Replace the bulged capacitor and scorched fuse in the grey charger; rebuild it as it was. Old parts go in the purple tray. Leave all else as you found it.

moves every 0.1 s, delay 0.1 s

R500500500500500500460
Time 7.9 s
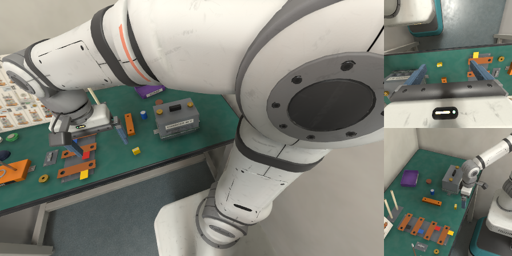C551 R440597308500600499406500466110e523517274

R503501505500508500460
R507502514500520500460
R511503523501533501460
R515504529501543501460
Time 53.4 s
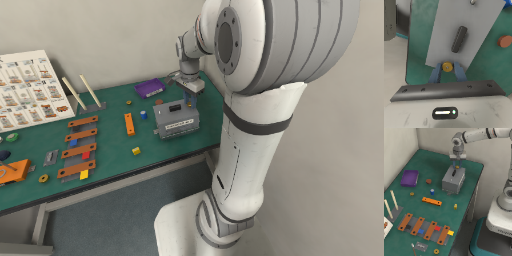C551 R499614372500600500439500579031e521518290

R500500500500560500500
R500500500500560500500
R500500500500561500500
R501499499500561501500
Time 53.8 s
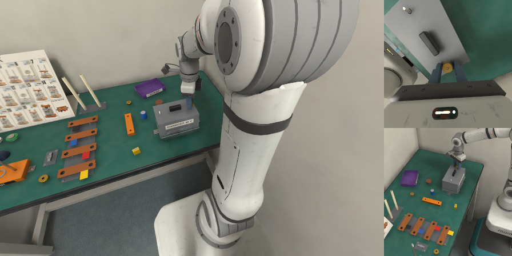C551 R499614372501600500523500597031e521518290

R500500500500561501500
R500500500500556500500
R500500500500535500500
R500500500501513500500
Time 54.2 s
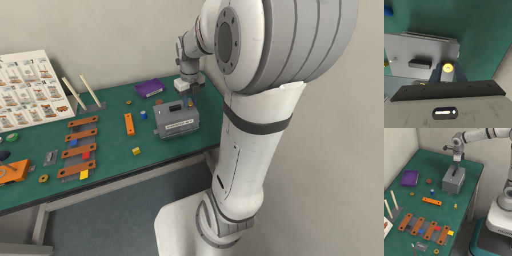C551 R499614372500600499588500548031e521518290

hold
R500499500500500500500
hold
R500500500
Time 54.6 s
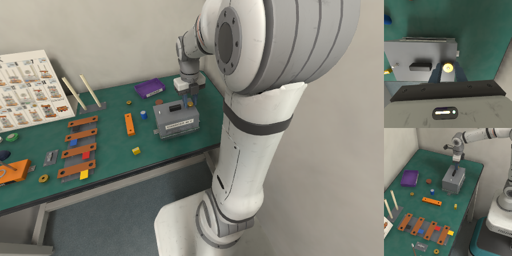C551 R499614372500600500590500544031e521518290

R500500500500496500469
R500500500500475500500
R500500500500452499500
R500500500500442499500
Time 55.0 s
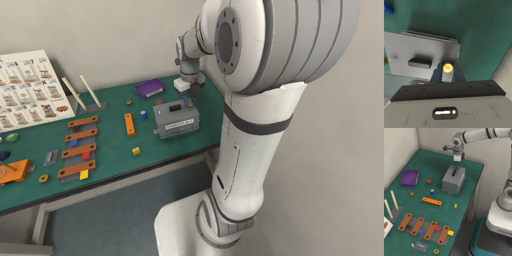C551 R499614372500600500576500565025e521518290

R500500500500440500500
R501500500500439500500
R501500500500439499500
R501500501500440499500
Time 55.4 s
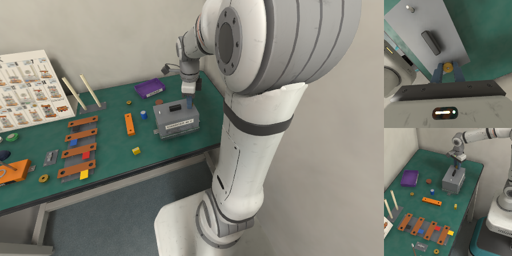C551 R499614372500600500498500600025e521518290

R501500501500440499500
R501500501500439499500
R501500502500439499500
R500500502500439499500
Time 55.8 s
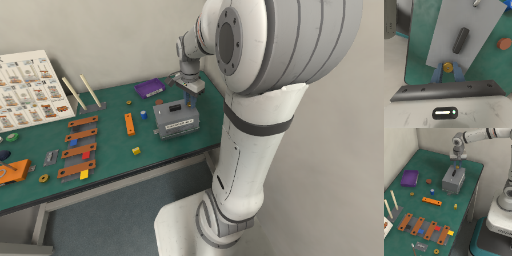C551 R499614371500600500420500561025e521518290

R500500502500439499500
R500500502500440499500
R499500502501440499500
R499500502501439499500
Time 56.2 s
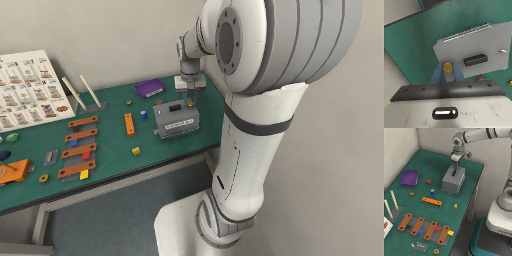C551 R500614371499600500403499476025e521518290

R499500502500439499500
R498500502500440500500
R498500502501440500500
R498500502501439500500
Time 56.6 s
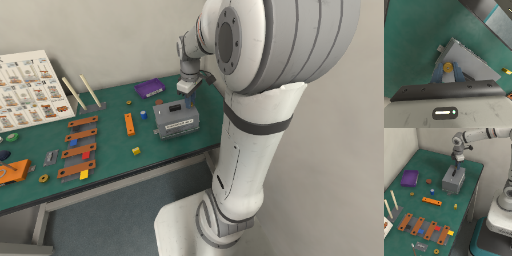C551 R500614372500600499458499409025e521518290

R498500501500439500500
R498500501500439500500
R498500501500439500500
R498500500500439500500
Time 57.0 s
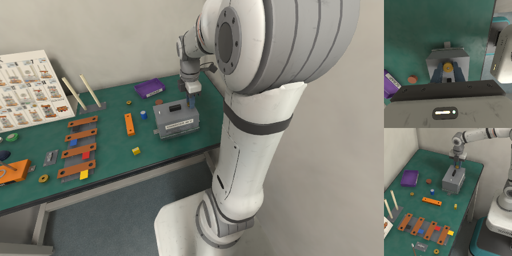C551 R500614372500600499545499411025e521518290

R498500500500440500500
R498500500500440500500
R499500500500447500510
R499500499500489500506
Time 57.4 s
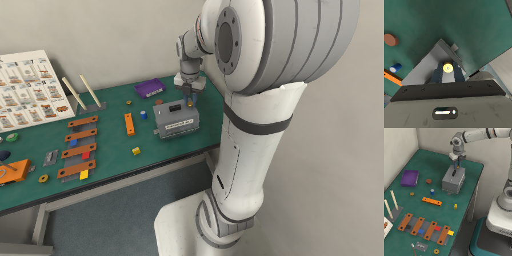C551 R500614372500600500598500478025e521518290

R499500499500534500500
R499500500500556500500
R500500500500560500500
R500500500500561500500
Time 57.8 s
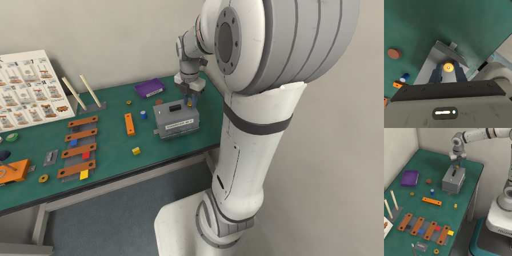C551 R499614372500600500577500437031e521518290

R500499500500561500500
R500499500500561500500
R500500500500560501500
R500500500501560501500
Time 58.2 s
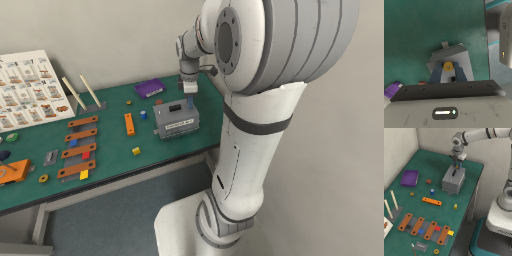C551 R499614372500600500498500400031e521518290

R500500500500561500500
R500500500500561500500
R500500500500560500500
R500500500500560501500
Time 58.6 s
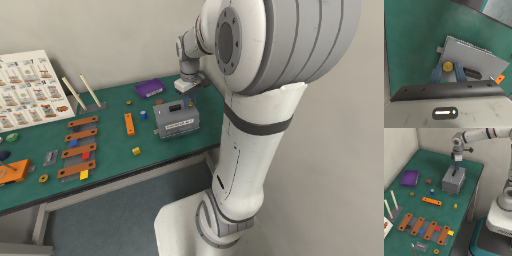C551 R499614372500600500421500439031e521518290

R500500500500561501500
R501500500500561500500
R500499500500560500500
R500500500500560501500
